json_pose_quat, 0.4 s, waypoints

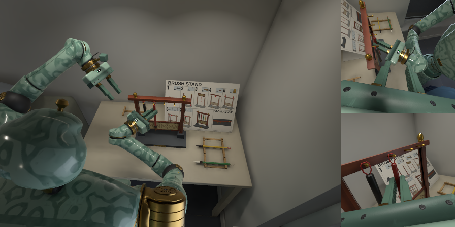R 559 -147 250, 76 -65 0, -65 -76 0, 10. L 518 5 391, -27 -59 -76, -91 42 -1, 36. Base. Camera -23 -257 893, 67 3 -74, 6 -100 2
{"right": {"position": [0.559, -0.147, 0.250], "rotation": [0.243, 0.664, -0.247, 0.662], "gripper": 0.010}, "left": {"position": [0.518, 0.005, 0.391], "rotation": [0.287, 0.504, -0.793, 0.187], "gripper": 0.036}, "base": [0.000, 0.000, 0.000]}

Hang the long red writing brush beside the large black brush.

{"right": {"position": [0.550, -0.140, 0.251], "gripper": 0.025}, "left": {"position": [0.511, 0.006, 0.398], "rotation": [0.272, 0.453, -0.819, 0.225], "gripper": 0.033}}
